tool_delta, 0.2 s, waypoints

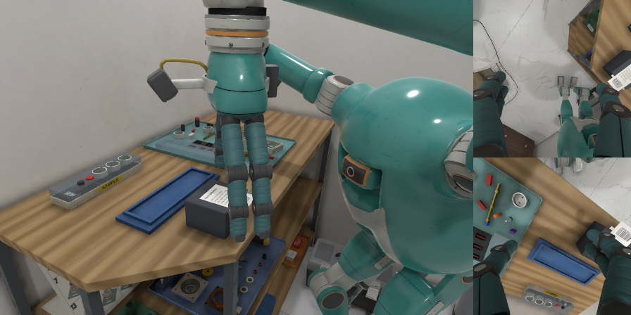R 38 269 796, 0 100 0, 13 0 -99, 101, tips 0 -60 146, 12 57 147, -12 57 147. L 1 174 300, 0 100 0, -23 0 97, 126, tips 0 75 145, 12 -74 147, -12 -74 147. Base. Camera 462, 1 42 91, 100 -3 0

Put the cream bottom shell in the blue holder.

R490451513501500515489t500506500i500495500m500495500 L500500500 B500500500
